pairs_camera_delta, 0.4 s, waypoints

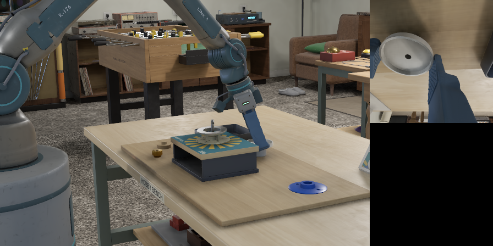R 198 44 1647, 36 89 27, -2 -28 96, 71. Camera 460, -4 -97 -22

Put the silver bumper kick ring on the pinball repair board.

position x=+0 y=-3 z=+0 rotation rx=+0.0 ry=+0.0 rz=-0.1 grip=+19
